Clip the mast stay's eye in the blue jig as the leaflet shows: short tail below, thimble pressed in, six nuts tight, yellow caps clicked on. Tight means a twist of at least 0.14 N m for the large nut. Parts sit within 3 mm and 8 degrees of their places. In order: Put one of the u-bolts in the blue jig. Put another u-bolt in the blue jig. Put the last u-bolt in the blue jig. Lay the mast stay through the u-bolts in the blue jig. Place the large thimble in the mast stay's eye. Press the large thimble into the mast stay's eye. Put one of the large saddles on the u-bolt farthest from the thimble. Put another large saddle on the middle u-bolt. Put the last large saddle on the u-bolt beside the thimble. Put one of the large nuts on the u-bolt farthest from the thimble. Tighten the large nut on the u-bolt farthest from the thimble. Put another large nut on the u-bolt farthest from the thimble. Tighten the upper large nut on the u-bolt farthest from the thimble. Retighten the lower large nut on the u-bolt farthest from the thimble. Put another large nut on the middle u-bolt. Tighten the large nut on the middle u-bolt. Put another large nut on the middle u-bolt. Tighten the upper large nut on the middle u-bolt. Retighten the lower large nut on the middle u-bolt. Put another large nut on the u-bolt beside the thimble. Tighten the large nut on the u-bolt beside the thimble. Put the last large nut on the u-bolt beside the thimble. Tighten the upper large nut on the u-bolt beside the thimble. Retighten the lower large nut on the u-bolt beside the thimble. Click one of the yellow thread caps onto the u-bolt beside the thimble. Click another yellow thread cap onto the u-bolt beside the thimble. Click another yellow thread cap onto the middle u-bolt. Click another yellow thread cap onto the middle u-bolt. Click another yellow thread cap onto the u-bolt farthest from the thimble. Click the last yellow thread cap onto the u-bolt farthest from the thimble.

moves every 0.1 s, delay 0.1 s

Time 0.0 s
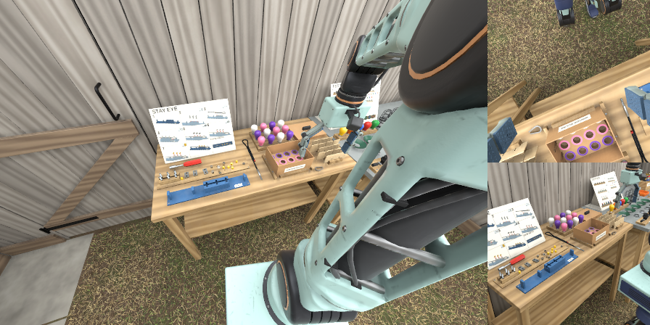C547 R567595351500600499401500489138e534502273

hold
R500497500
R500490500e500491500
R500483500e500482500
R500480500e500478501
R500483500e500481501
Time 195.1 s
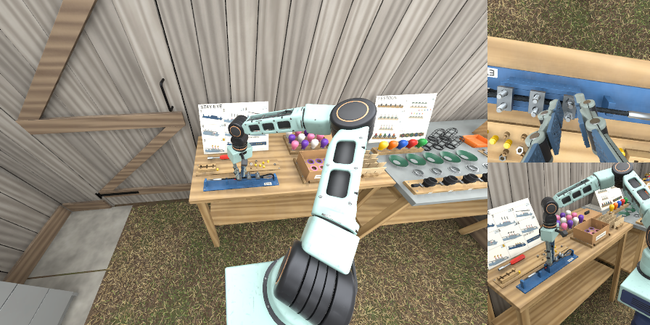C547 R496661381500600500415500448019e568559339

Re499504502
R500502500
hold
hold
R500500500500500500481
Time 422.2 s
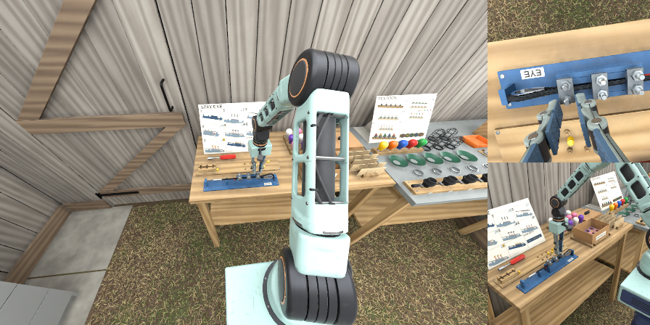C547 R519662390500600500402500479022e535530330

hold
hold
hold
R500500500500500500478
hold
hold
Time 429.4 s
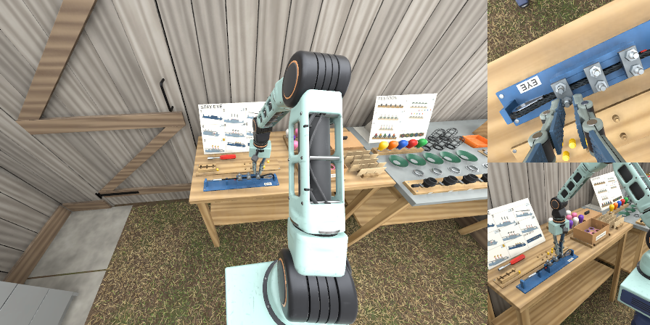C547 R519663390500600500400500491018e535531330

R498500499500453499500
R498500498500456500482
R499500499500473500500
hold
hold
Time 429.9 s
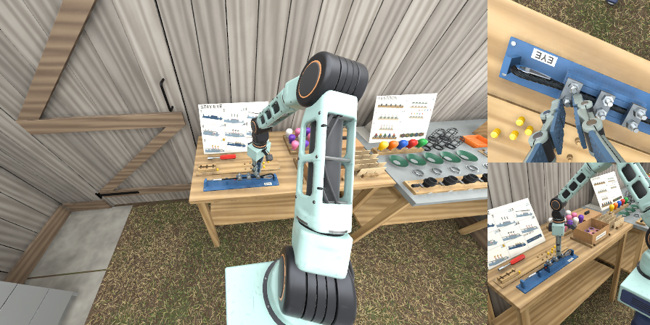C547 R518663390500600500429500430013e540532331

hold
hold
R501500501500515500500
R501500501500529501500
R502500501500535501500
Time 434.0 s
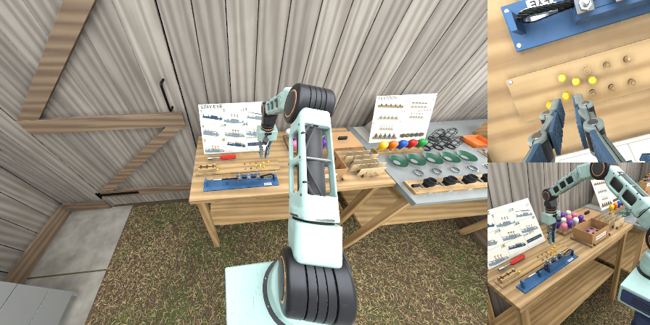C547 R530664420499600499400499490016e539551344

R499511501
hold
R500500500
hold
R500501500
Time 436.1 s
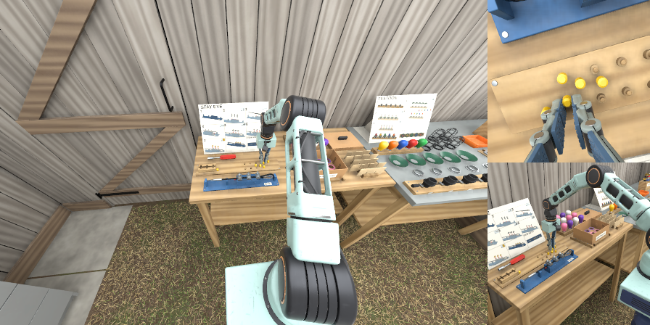C547 R530676421501600500400501491012e538557347

R499479497
R495474486
R490474473
R486477463
R484480457e499462474
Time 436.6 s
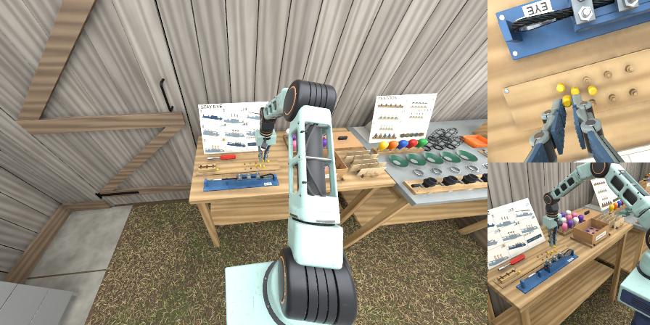C547 R527663411501600502400501491012e537542339

R484482454e499465473
R485483456498499501500e496469473
R487489464e495478480
R490496473
R495500486
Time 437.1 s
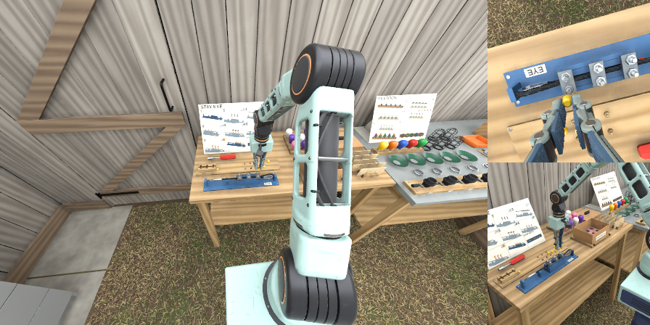C546 R519656390500600501401500490012e535526326

hold
hold
hold
hold
hold
R501501496
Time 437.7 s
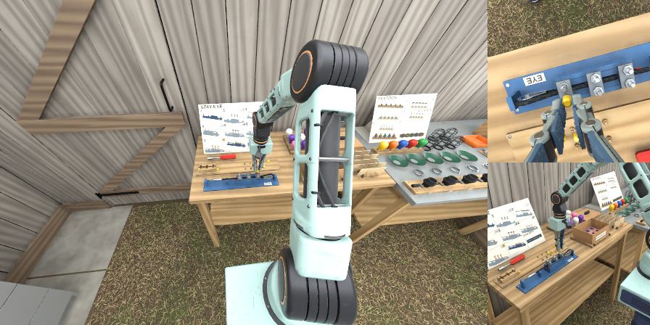C547 R519656388500600500401500490012e535526326

R502502492500501500500
R502505493
R501507496
R500508498
R500506499
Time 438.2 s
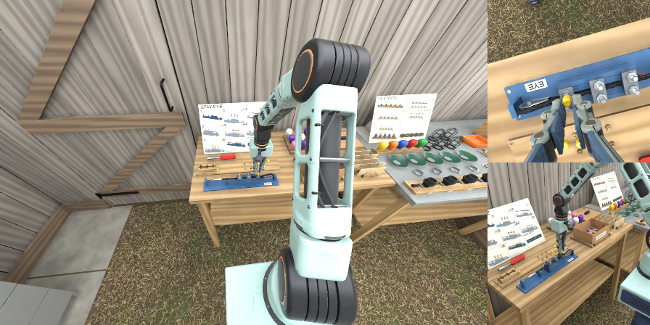C547 R519659386500600500400500491012e535526326

hold
hold
hold
R500501500
R500503500
R500505500
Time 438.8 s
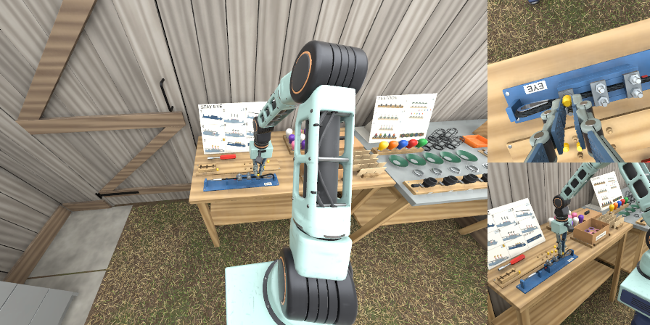C547 R519660386500600500400500491012e535526326

R500506500
R500507500
R500508500
hold
hold
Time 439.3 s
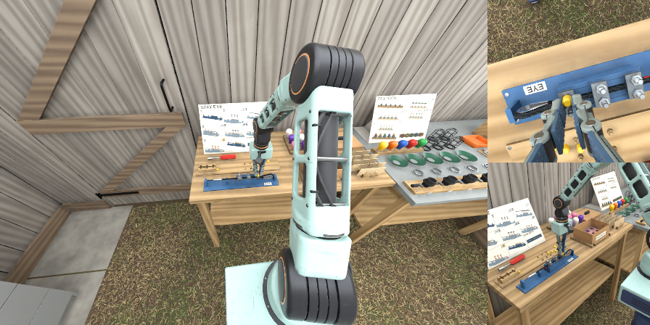C546 R519661386500600500400500491012e535527328

R500505501
R500502501
R500500501
R500498500
R500498500
hold
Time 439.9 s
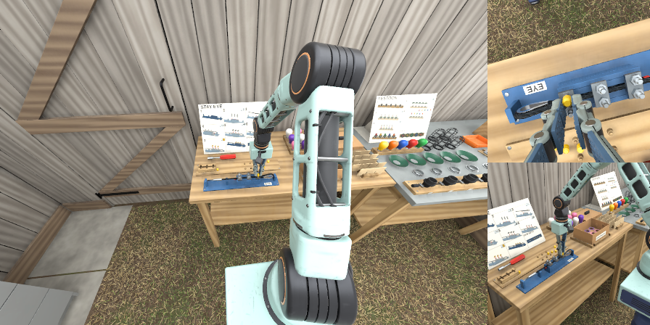C547 R519660385500600500400500491012e535527326

hold
R500498500500500500510
R500498500500500500507
hold
hold
hold
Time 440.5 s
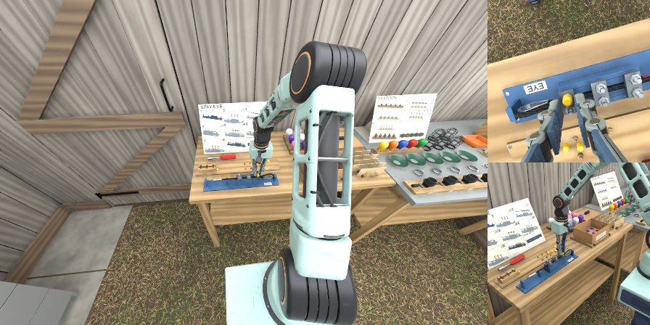C547 R519660386500600500400500491019e535527326

hold
R500491500
R501483502
R506485511
R511493523
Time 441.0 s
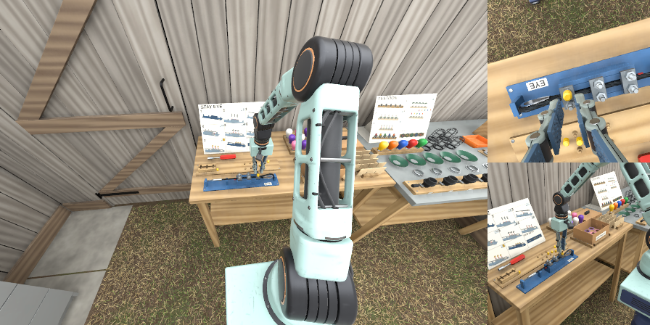C546 R521655388500600500400500491019e536525325

R516504533
R519511539
R521514542
R520514542
R520514542
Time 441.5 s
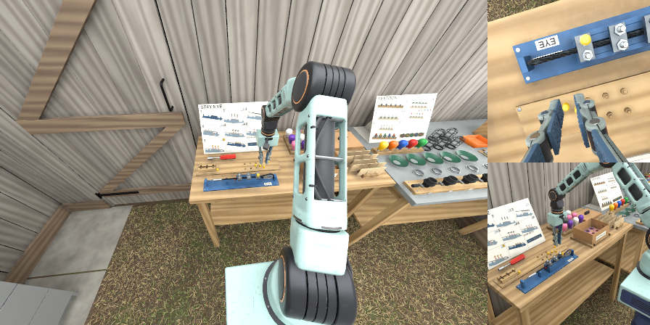C547 R530660408500600499400500491019e540539337

R519515541
R516516533
R512515524
R506509513
hold
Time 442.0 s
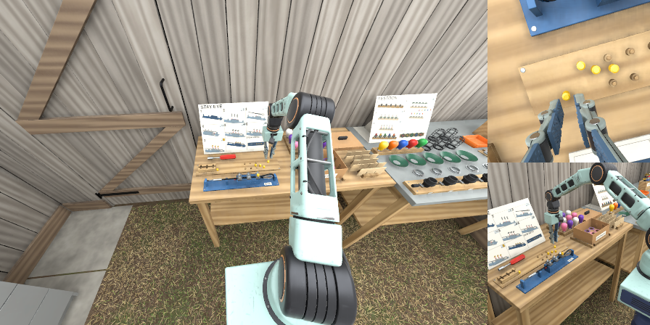C547 R538667423500600499400499491019e542556346

hold
hold
R501508500501499499500
R501515500
R500517500
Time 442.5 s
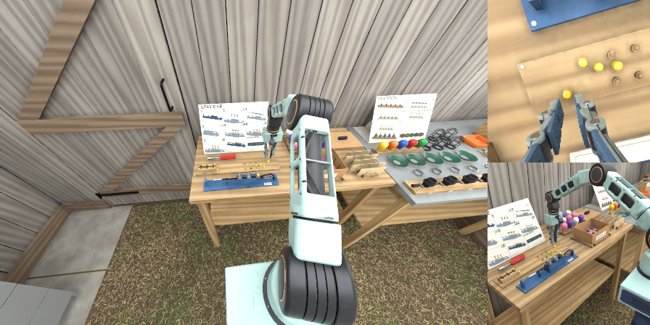C547 R538669424500600500401500490019e542556346

R500514500
R500510500
R500506500
R500503500
hold
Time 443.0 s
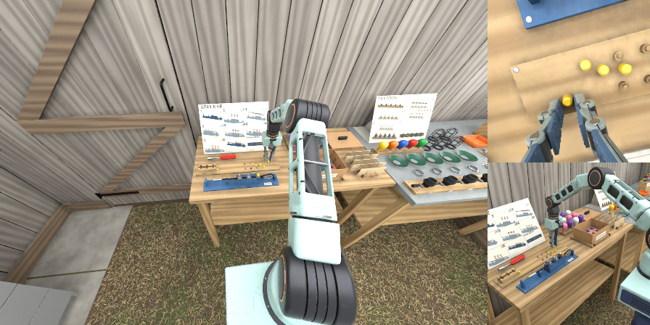C547 R538675424501600500401501490019e542560348

R500500500500500500481
hold
hold
hold
hold
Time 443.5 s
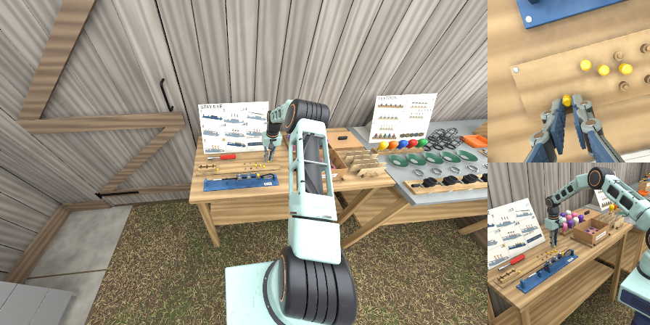C547 R538675424501600500401501490012e542560348

hold
R496490494
R491480487
R484476476
R479478468
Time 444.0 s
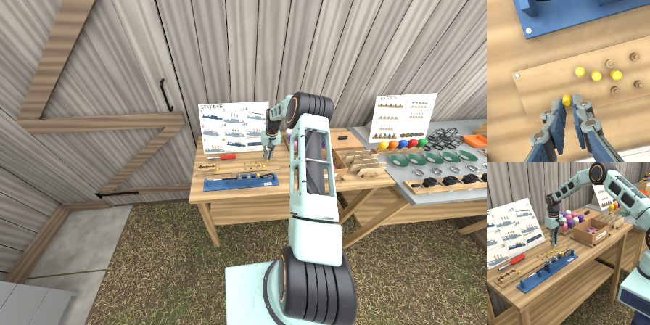C547 R534668418501600501401501490012e540550344

R477479465e495464479
R477478464
R478479465
R477481466
R482488472
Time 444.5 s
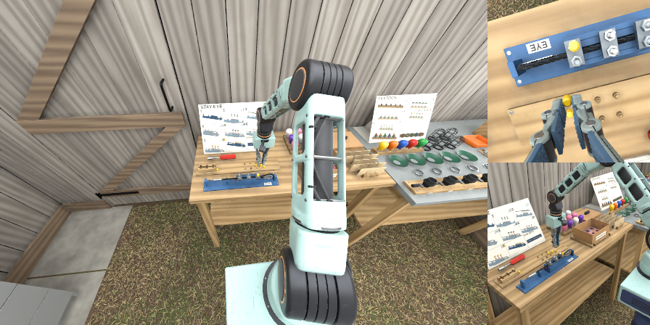C547 R522657399501600501401501490012e536531331

R488496480498501501500
R494500491
hold
R499500500
hold
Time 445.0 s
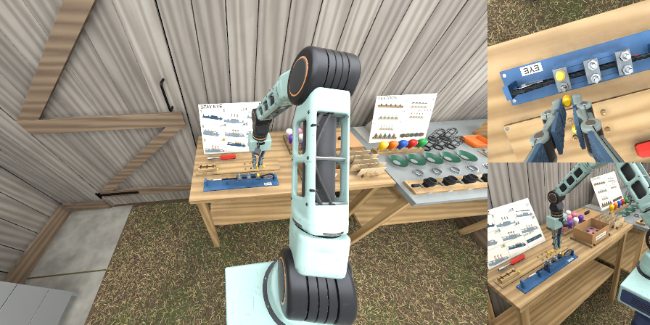C547 R518656393500600500400500491012e535529329

R500500499
R502501496
R502503493501499500500
R502505494
R501507496
R501507498
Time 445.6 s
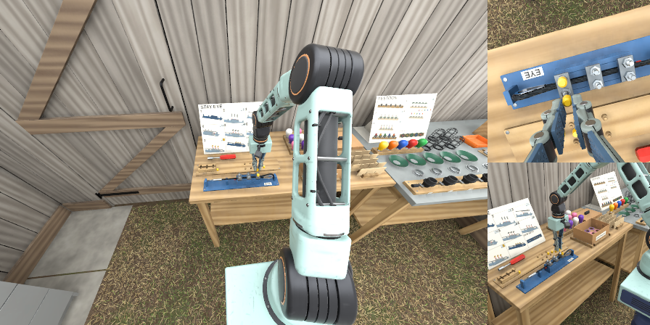C546 R519657391500600501401500490012e535528328

R501506499
R500503500
hold
hold
hold
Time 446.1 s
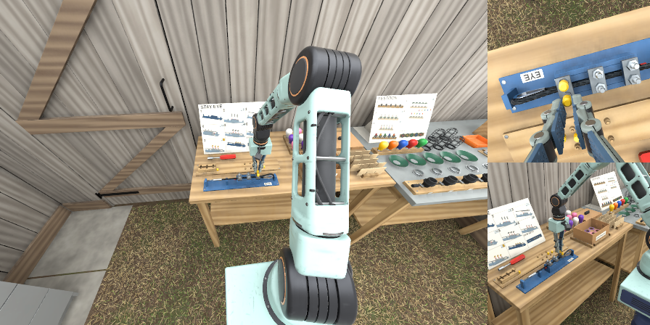C547 R519659391500600500401500490012e535529329

R500501500
R500503500
R500505500
R500506500
R500507500
R500508500
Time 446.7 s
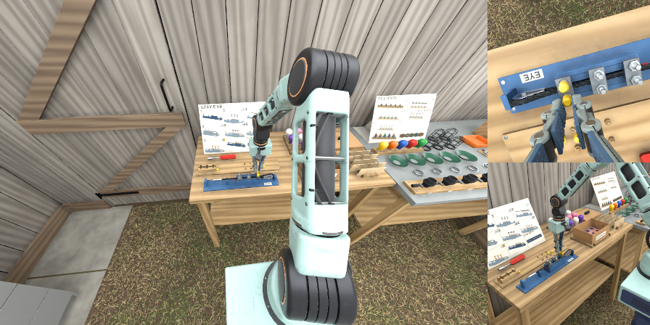C546 R519660391500600501401500490012e535529329

hold
hold
R500505500
R500503500
R500500500
R500498500
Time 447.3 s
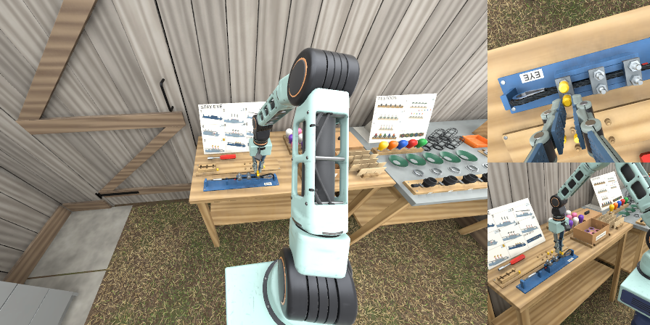C546 R519660391500600500401500490012e535529329

hold
hold
R500498500500500500510
R500498500500500500507
hold
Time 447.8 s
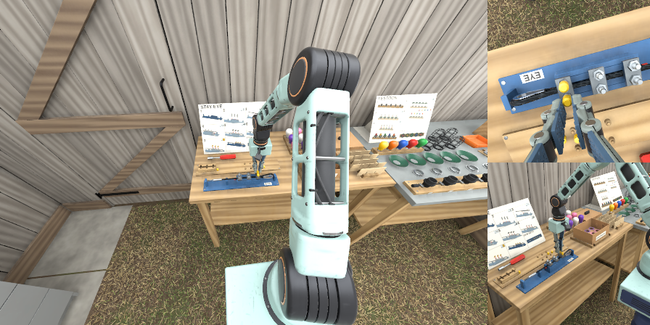C547 R519660390500600500401500490012e535529329

hold
hold
hold
R500491500
R500483501500499500500
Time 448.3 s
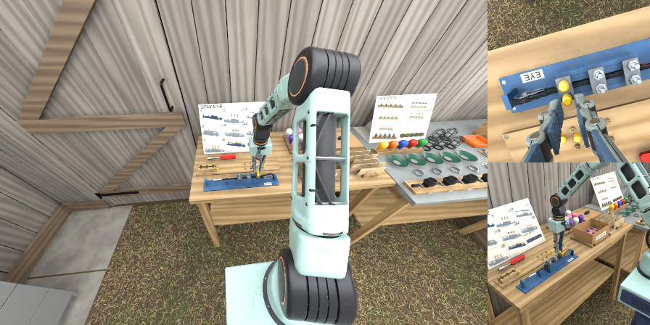C547 R519658390500600500401500490019e535528328

R503485507500495500500
R507495513500491500500
R510506519500487500500
R511511522500485500500
R512514522500484500500
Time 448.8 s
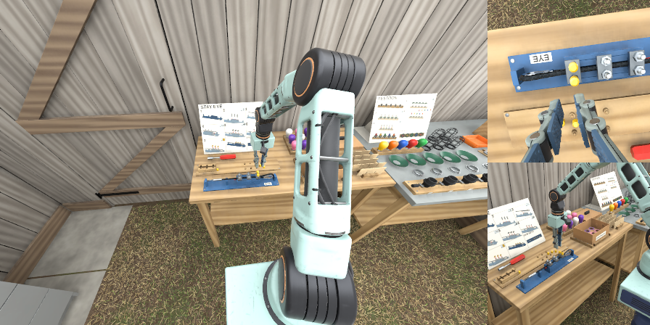C547 R523657398500600500404500472019e539532331

R512514523500484500500
R512514523500484499500
R511514522501484499500
R509515518501487500500
R507514514501491500500
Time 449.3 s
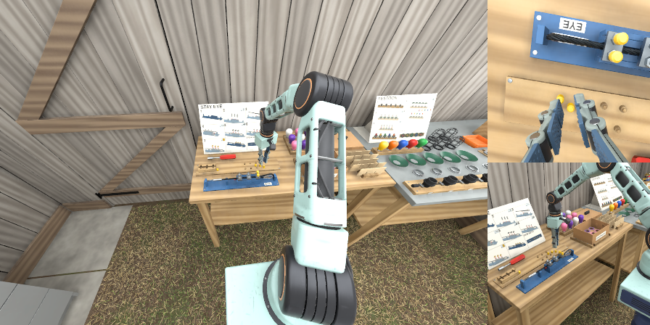C547 R529665410500600500416500445019e544544340

R504509507
R501503501500499500500
R500500500
hold
R500501499
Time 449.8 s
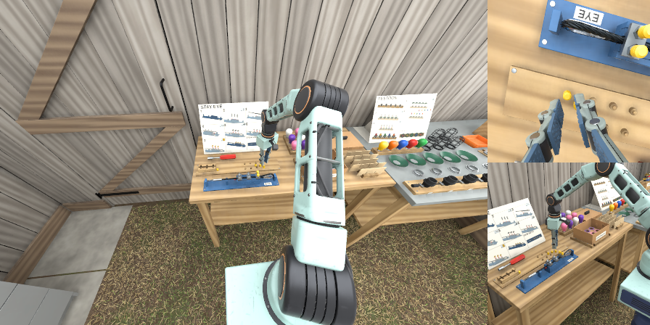C547 R530667412500600500418500442019e544547341

R502507497501500500500
R504513496
R503516497
R501515499
R500511500
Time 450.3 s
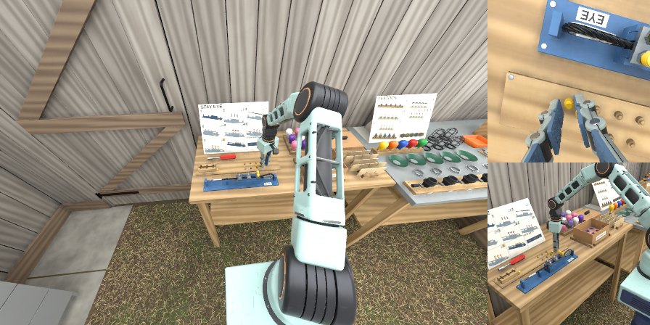C547 R531673410500600500418500442019e545549342

R500507500
R500504500
hold
hold
R500499500500500500481
hold
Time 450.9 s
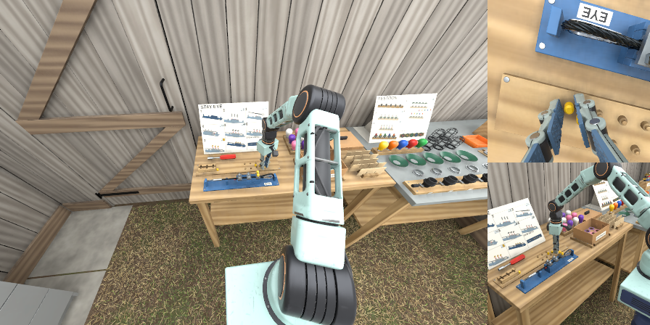C547 R531675410500600500418500442019e545550343

hold
hold
hold
hold
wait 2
R495490495500502500500
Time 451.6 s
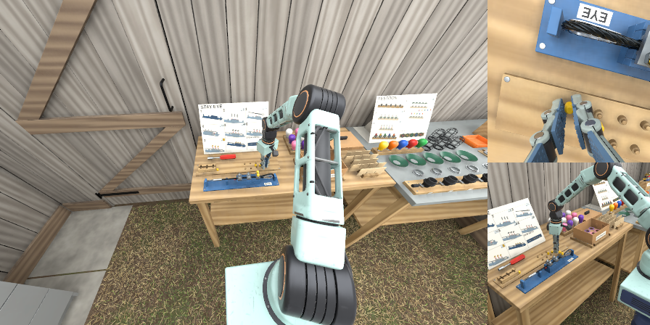C547 R531675410500600500418500442012e545550343

R489479489500506500500
R482474482500511500500
R477476476499514500500
R474477473499516500500
R473477473499517500500
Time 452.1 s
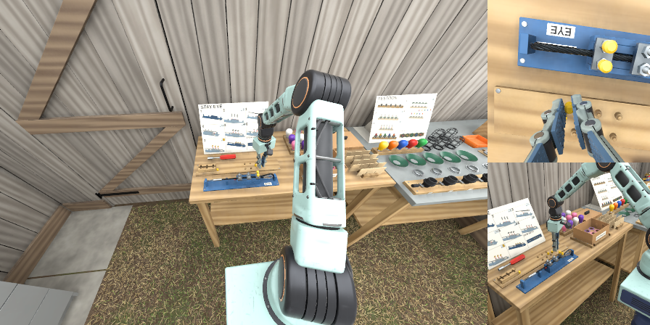C547 R522664402500600501409501457011e538536334

R473477473499517500500
R474478473499516501500
R476482475499514501500
R480489480499512500500
R488502489499508500500
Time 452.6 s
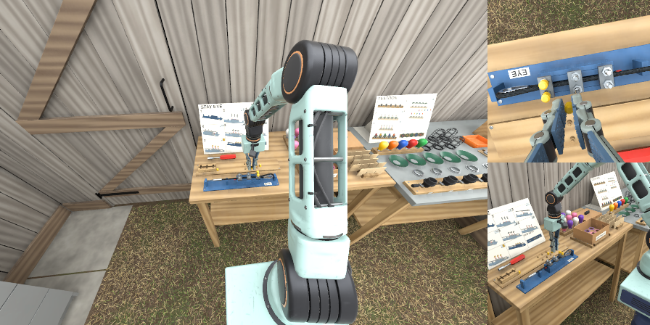C546 R509653388500600501401500486011e529524324

R496512496
R500510500
hold
hold
R501500498
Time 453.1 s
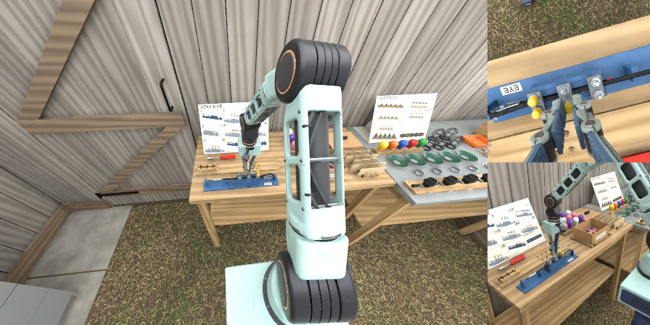C547 R507656386500600500400500491011e528525325

R502501495
R503501491
R503502489500499500500
R502505492
R500507497
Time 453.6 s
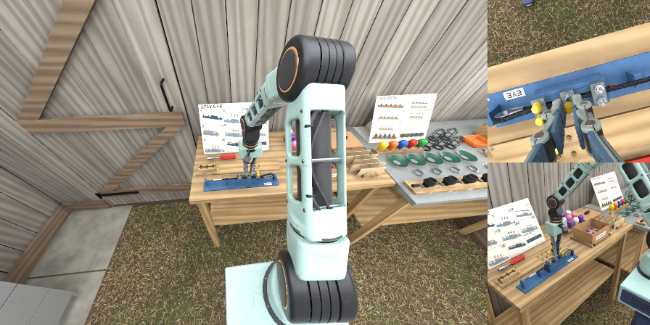C547 R508657382500600500401500490011e528524324

R499507500
R500505500
hold
hold
R500500500
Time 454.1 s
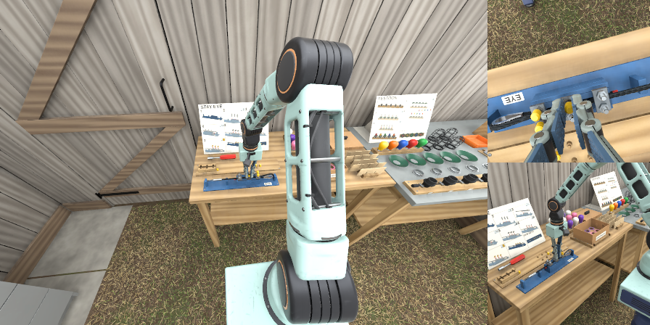C547 R508659382500600500401500490011e528525325

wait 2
R500502500
R500503500
R500505500
R500506500e503504504
R500506500
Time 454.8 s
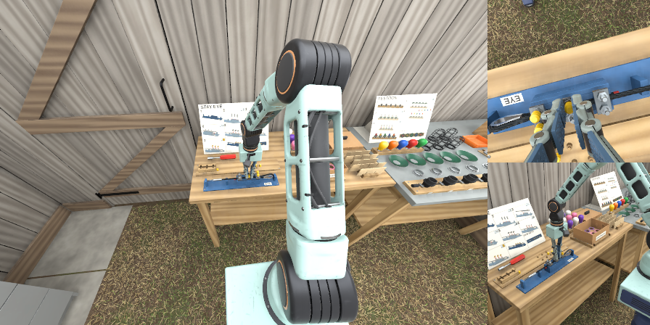C546 R508660382500600500401500490011e528526326

R500507500
hold
hold
R500504500
R500502500
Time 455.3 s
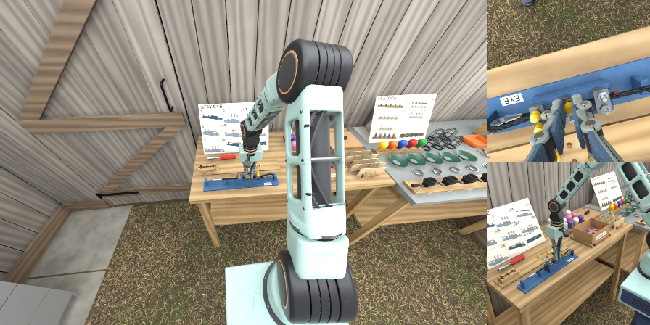C546 R508660382500600501401500490011e529526326

R500500500
R500498500
hold
hold
R500498500500500500510
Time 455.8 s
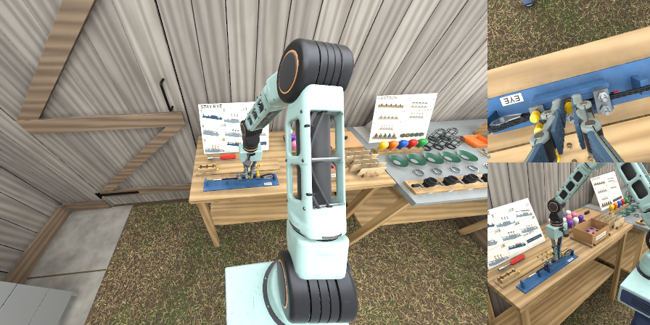C547 R508660381500600500401500490012e529525325

R500498500500500500507
hold
hold
hold
hold
R500490499
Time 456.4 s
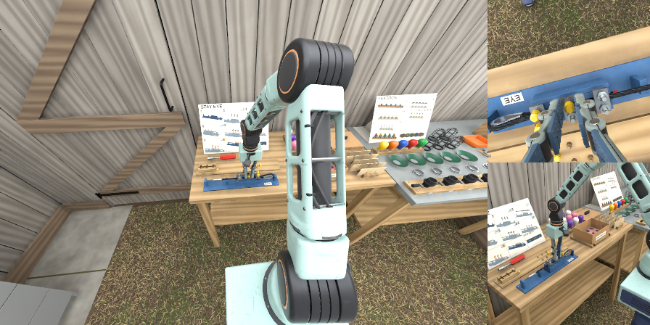C547 R508660382500600500401500490019e529525325

R501481501500501500500
R505483507500506500500
R509492515500510500500
R512501522500514500500
R513507525500517500500
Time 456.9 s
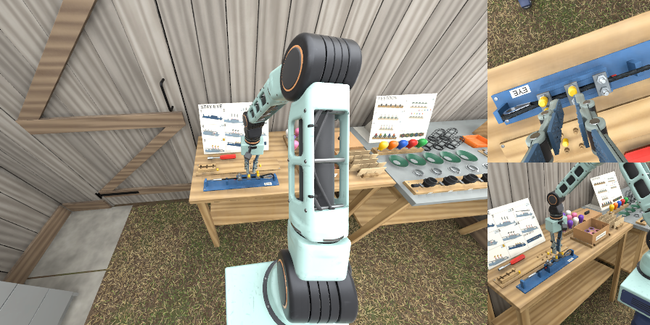C547 R511654387500600500400500504019e530525325

R513509526500517500500
R514509527500517500500
R515509527500517500500
R514509526501517500500
R514509526501518500500
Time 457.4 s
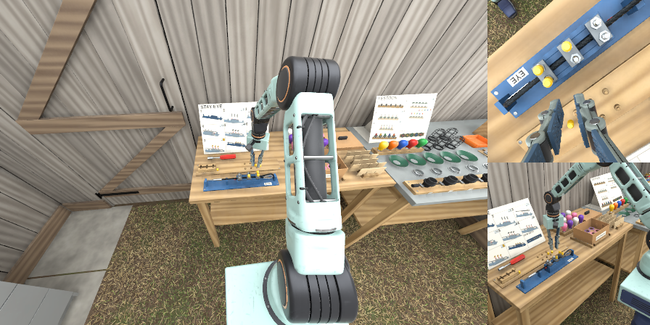C547 R518658400500600499405500533019e530532332

R514509526501518500500
R515509526501517500500
R514509525500516500500
R509512518500512500500
R505515510501506500500
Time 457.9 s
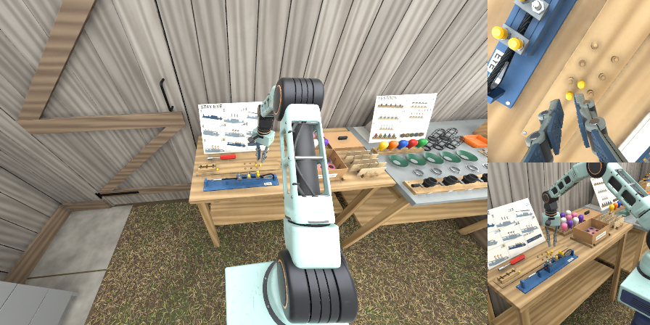C547 R526663414500600499420501561019e530544340

R502511503501502500500
hold
hold
hold
R500507500
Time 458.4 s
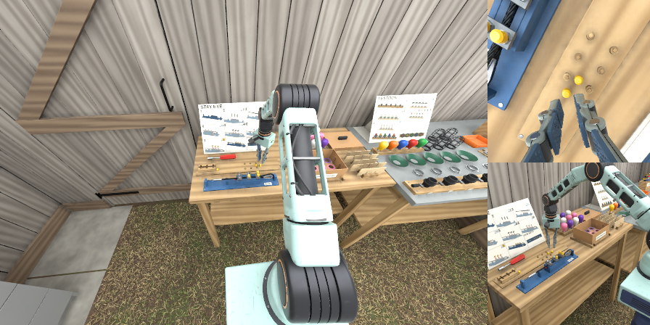C547 R527667415500600500423500563019e530548343

R501515500501500500500
R501517500
R500514500
R500510500
R500507500
